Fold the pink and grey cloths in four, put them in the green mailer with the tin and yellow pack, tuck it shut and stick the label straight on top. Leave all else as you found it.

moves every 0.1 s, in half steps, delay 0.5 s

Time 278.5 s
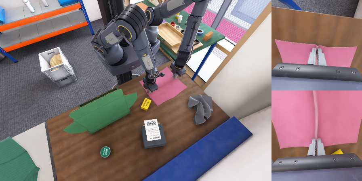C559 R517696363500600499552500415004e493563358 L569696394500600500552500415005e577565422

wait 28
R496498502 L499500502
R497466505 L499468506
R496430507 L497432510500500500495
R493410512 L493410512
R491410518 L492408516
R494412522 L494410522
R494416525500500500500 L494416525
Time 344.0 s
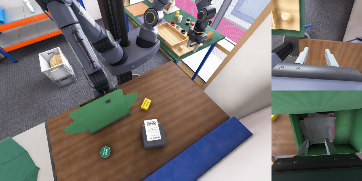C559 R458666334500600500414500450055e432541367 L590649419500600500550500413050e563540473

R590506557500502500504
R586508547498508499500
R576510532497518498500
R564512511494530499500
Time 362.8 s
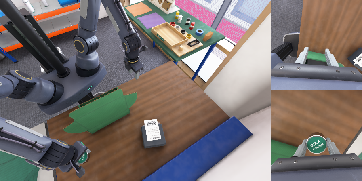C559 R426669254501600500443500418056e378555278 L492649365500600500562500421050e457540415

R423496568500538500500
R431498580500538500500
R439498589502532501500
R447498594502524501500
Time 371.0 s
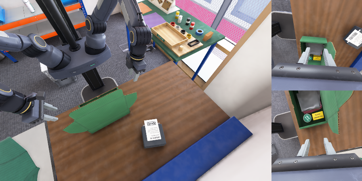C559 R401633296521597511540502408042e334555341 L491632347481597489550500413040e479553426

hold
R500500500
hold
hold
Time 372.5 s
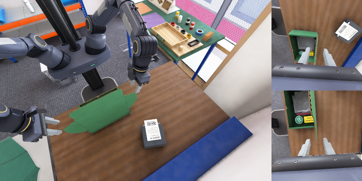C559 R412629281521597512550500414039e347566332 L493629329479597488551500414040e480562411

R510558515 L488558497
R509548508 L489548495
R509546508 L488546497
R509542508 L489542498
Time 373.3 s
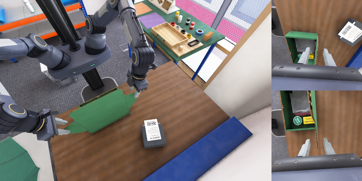C559 R415643284521597513550500414039e347569330 L491643328479597488550500413040e482566408

R499498502 L499498502
L499498502
hold
hold
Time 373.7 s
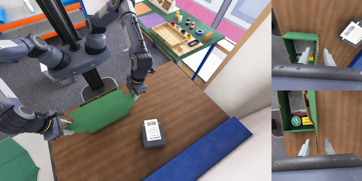C559 R416647285521597512550500414039e348570329 L490646328479597488550500413040e482567408

hold
hold
hold
Le494498494
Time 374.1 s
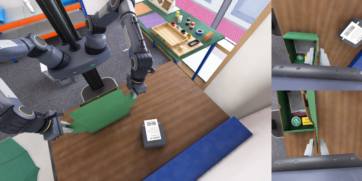C559 R416647285521597512550500413003e348570329 L490646328479597488550500413004e482567407

Le479490488
Le469486481
Le464486478
Le462488477
Le462490474
Le462492474
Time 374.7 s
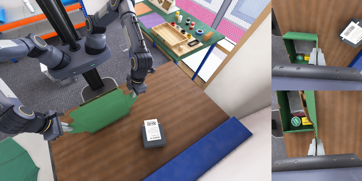C559 R416647285521597512550500413003e348569329 L490646328479597488550500413002e482566407

Le462494474
Le460496473
Le460498473
Le459502471
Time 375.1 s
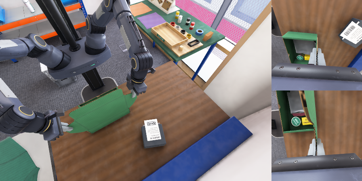C559 R416647285521597512550500413002e348570330 L490646328479597488550500413002e473562403

Le459504471
R498498508500514500500 L496498507501486498500
R495498516500534500500 L490500513501464498500
R494498522500548500500 L485500517501450498500
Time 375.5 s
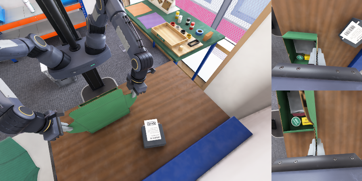C559 R416647285521597512550500413002e348570329 L490646328478597488550500413002e467561399

R495498523500552500500 L485498517501446498500
R498498522500554500500 L484498514501446498500
R500498523502554501500 L483498513503446499500e457480505
R502498524502554501500 L481500512503446499500
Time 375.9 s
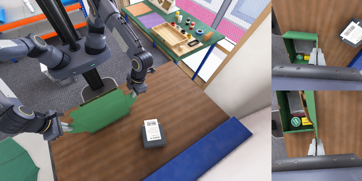C559 R416647285522597512546500411002e347569330 L490646328479597487553500415002e460560395

R503498523501552503500 L480500509503448499500
R504498524499554502500 L479498508501446498500
R507498523500554500500 L479498508501446498500
R507498523500554500500e520482524 L477500507500444500500
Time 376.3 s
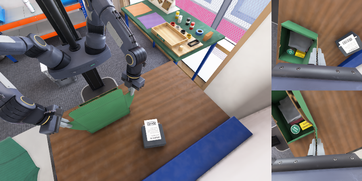C559 R415647290525597501505500400003e344559337 L487646331486597479584500445002e452552400

R510498522500554500500 L476500504500446500500
R510500522498554499500 L476500504497446498500
R509502524496552495500 L476502504494448499500e435502491
R507504527491548492500 L474506508488450497500e435500496
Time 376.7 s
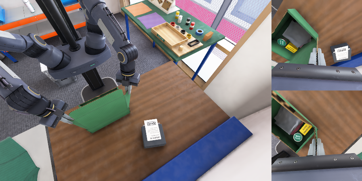C559 R415646293524597493471500404003e346554342 L483646332494597476597500476002e445549400

R504508533487548487500 L471510513483452494500
R497516536480540483500 L471516520475462492500
R492522537472530481500 L473522526468474487500
R488528535472518481500 L478524529469484486500
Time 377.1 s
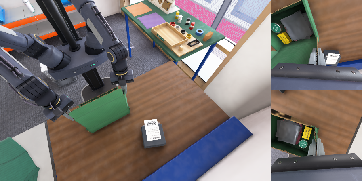C559 R417647298519596482432499426003e352549350 L478646333506596474598499522002e430548400

R490528532479506485500 L485522528475494487500
R488530528483500490500 L493520524481500489500
R489528526482500491500e646554622 L494520522484500488500e576494513
R487526525480500490500e642582617 L494520522481500486500e572506504
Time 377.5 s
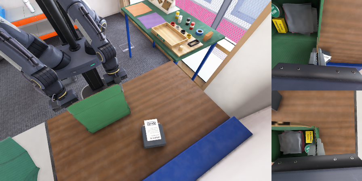C559 R418648303520592466414500449003e358543359 L473648335519592465587500549002e420546402

R488530523475498487500e632610599 L493524524475502483500e568522480
R485536524468498483500e622632581 L488530523470502480500e554540449
R485528517471498487500e585614549 L488526521474500484500
R489514507 L489514510486500492500
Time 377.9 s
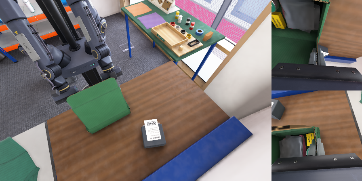C559 R415654310530579446411503454003e388546389 L469654341532579447584502554003e435541410

R493506500495500497500
R497502501
hold
hold
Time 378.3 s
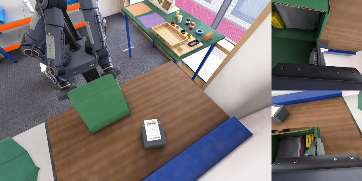C559 R413659314537565434412503453003e408565405 L467658345539564434585502552002e445546406

L500498500500498500523
hold
hold
L499498502
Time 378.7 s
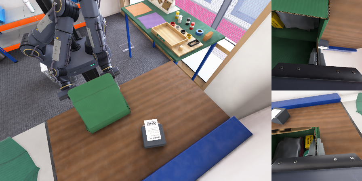C559 R412660315540559430412502452003e413572408 L466660346541559430585502552002e446549401

hold
hold
L491488515500502500500
L475464541498504499500
L472448553494512494500
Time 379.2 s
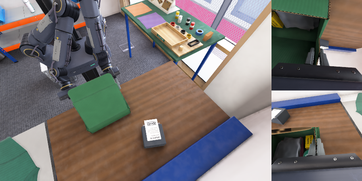C559 R412661315539559429412502452003e413573408 L466660346541559430585502553025e446549401

L483452539486528489500
L499464518479542485500
L507472504474550482500
L507474500472552481500
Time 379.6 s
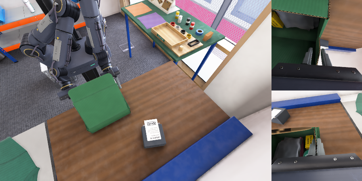C559 R412661315540559429412502452003e413573408 L466660347541559430585502552025e446548402

L507474500471554482500
L507474500471558482503
L508474502470560480500
L508474507469558479500
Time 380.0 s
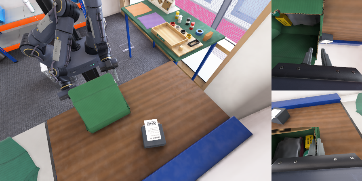C559 R412661315540559429412502452003e413573408 L463649355528547416595499531025e456545412

L506476509469558479500
L506478509470560480500e532532489
L505478510470560480500e527532483
L506478513471560478500
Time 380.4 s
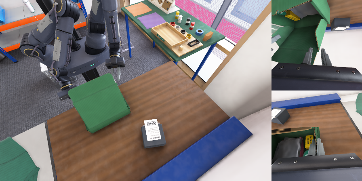C559 R412661315539559429412502452003e413573408 L465644355495525403599488492025e471552415

L506478513470558480500
L504480512472554481500
L501484510475548483500e520528491
L490486501478540486500e516520496
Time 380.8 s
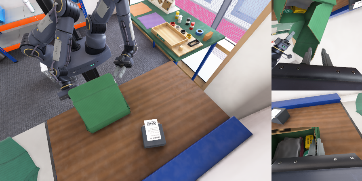C559 R412661315539559429412502452003e413573408 L467640356462509408587470461028e477557415

L464488485485528491500e503510490
L446492474490518494500
L442496472
L455498477498502499472
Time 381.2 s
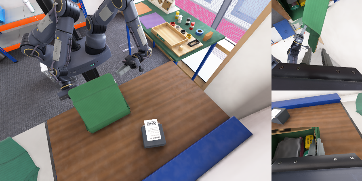C559 R412661315539559429412502452003e413573408 L469635359428501431559448438028e482563412

L477498488
hold
hold
hold
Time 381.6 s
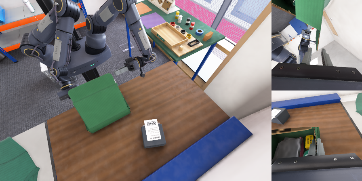C559 R412661315539559429412502452003e413573408 L464633356414500449539436434028e483565410

hold
hold
hold
hold
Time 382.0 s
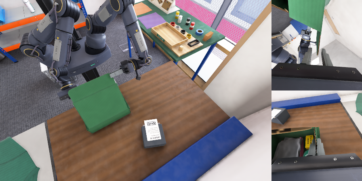C559 R412661315539559429412502452003e413573408 L458633353413500450538435434023e481565408

hold
R497498501501500498523
hold
hold
hold
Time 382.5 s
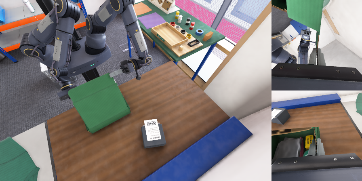C559 R412661315540558429412502452003e413573408 L458633353413500450538435434002e481565408

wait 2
R490490513502500501500
R472464542501498503500
R455448559501492505500 L495502504495500497500
R444454546506478518500e432418501 L493508508485500491500
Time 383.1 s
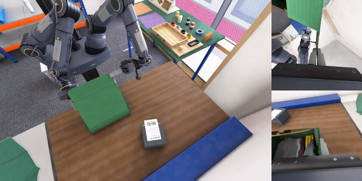C559 R412661315540558429412502452026e413573408 L458633353413500450538435434002e481565408

R440470522509464527500e423410453 L492512509476500485500
R434478509513454533500e406406427 L491516511469500481500
R435480503514452534495e394414431 L491518511468500480500
R447478496514452534500e395430450 L493518512466500482500
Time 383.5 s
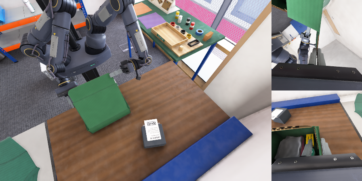C559 R408656321540559430413501451026e410568411 L458633353413500450538435434002e481564408

R462474489511454532485e440466475 L493518512466498482500
R481466481511452535500e500500496 L493520512466498479500
R496460476512450538481e534518497 L494522510462500477500
R503458472513448541500 L494522510461500476500
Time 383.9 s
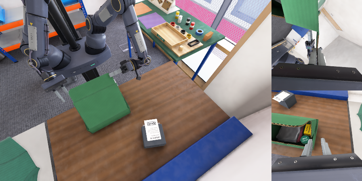C559 R396649325544572447430490429026e394550405 L457636355413500450530420448002e482566409

R506462471514450539500 L494522510460498478500
R521474469514450539500 L494524510460498478500
R539486467514448539500 L495526509458500477500
R549494466515448537500 L494528506456500473500
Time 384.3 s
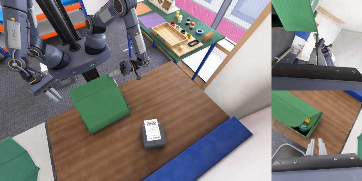C559 R390643322539586468463484409004e381541398 L455640358413500450518407468002e484568409

R551498466513454533500 L494528506456500473500
R566514468508468521500 L495532504449500472500
R580532472504484509500 L498534503446500470500e516534493
R587548476501494503500 L499536502443500467500
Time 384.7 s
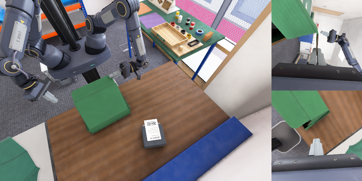C559 R394636315520597489503488401000e390547394 L454645360413500450502400496002e487571409

R582556480 L500534500444500468500
R573572488 L501534498444500468500
R560584494 L501532494445500467500
R542578500 L502528492447500468500
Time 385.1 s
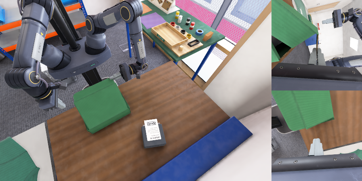C559 R409639307500600500534500406000e402560383 L454653360413500450480408535002e491578409

R526560504 L502524492451500473500
R509542508 L502520492457500474500
R497526510 L502516492462500477500
R490520513 L502516492464500478500
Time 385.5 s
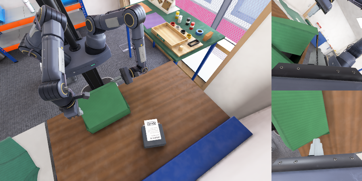C559 R426655304499600500534501406000e410572378 L454661359413500450461436567002e495586409

R490518513 L503516495466500479500
R494514510 L501516498474500484500
R495510509 L498514499480500490500
R495510509 L497514501484500492500
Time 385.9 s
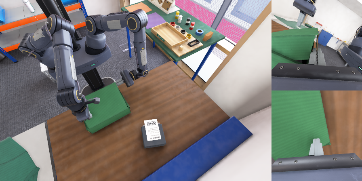C559 R429665306500600500534500406000e413578377 L455666357413500450453468582002e498591409

R495510509 L495514501486498492500
R495510509 L495514501486498492500
R496508507 L495514501487498494500
R496506507 L497508501490498497500
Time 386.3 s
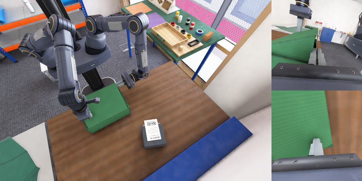C559 R428668307500600499534499406000e413578378 L456670357413500451451488586003e499595410

R497504505
L497498498
hold
L496498500498500499500
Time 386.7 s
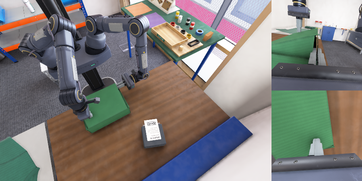C559 R427669308500600499534499406000e413578379 L456673358413500450450497587003e500598410

L495496501511500505500e494494491
L492496505522500511514
L493496503516498508505
L496498502
L497500501500500500500
hold
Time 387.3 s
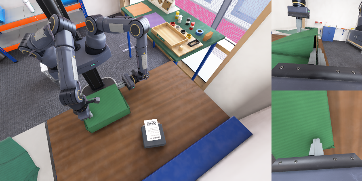C559 R427670308500600499534499406000e414578379 L456674358413500450450497587003e500599409

hold
hold
L502496504
L509496508
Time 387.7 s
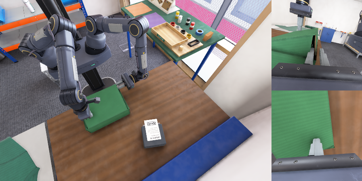C559 R427670309500600500534500406000e414578379 L455673358413500450450486586017e499598409

L523496516
L534498521500500500504
R497504501 L541498525
R496506502 L541498525500500500512
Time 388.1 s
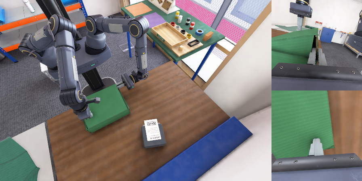C559 R427670309500600500534500406000e414578379 L455673358413500450451486586006e500598409

R495512504 L543498526
R494518506 L540496522502498501509
R494520506 L537488516511488509500
R495520504 L536476506518478516500
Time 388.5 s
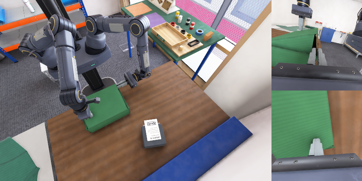C559 R427670309500600500534500406000e414578379 L461673362413500450451486586006e501598411

R496516502 L534468497524470522500
R496516502 L535464496529466525500
R496516502500500500500 L536464494530464528500
R497516501 L536464494530464528500
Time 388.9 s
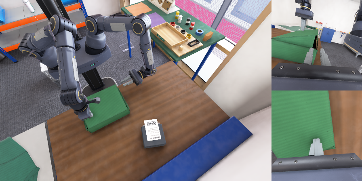C559 R427672309500600500534500406000e414579379 L471673367414500449449484585020e503599415

R497516501 L535466496531464526500
R497514501 L534466497529466525500e485448517
L520478498518478516500
R497506501
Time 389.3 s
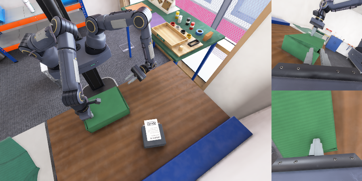C559 R427675310500600500534500406000e414580379 L479666366428498430437460566020e504593421

hold
hold
hold
hold
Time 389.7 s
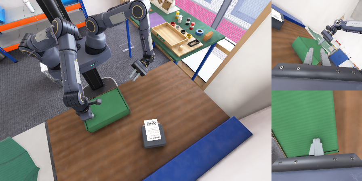C559 R427677310500600500534500406000e415581378 L487659366448503415434436539020e502583426

L496498500
hold
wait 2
L515504464515482514503
L534512429529466525504
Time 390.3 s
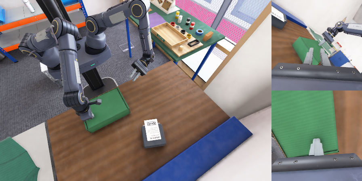C559 R427677310500600500534500406000e415581378 L487659365449503414434435537020e501581426

L540514414537458532500
L540516419537458532505
L540516419537456532500
L543516418537456532500
L542516420538456530500
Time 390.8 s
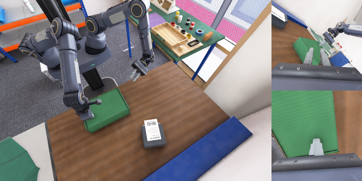C559 R427677310500600500534500406000e415581378 L489660360456506411436428527020e500580424

L541518422538456530504
L538518422537456532500
L537516427537456532503
L534516429536460529500
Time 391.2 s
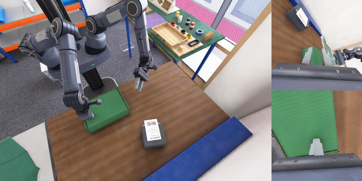C559 R427677310500600500534500406000e415581378 L497663345477521405449414493027e496576420

L529516433534462528500e494516475
L523508455524472519500e509520494
L513500482e507512500
L503498499503496499500e503504499
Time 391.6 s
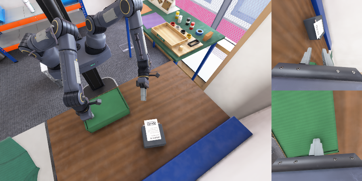C559 R427677310500600500534500406000e415581378 L506668328499543410478412458031e490572412

hold
hold
L500520484
L504542467498502499500
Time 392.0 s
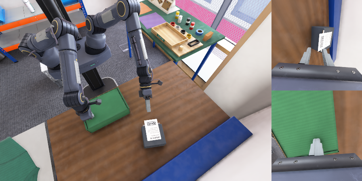C559 R427677310500600500534500406000e415581378 L513671315510564424509423437034e488574408

L504544458500504500500
L506530459500502500497
L505508461
L500494465498500499486
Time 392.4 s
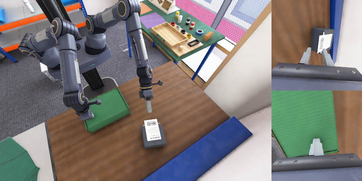C559 R427677310500600500534500406000e415581378 L513671314511564424509424436034e489576407

L500480477
L500476488
L499478495500500500500
hold
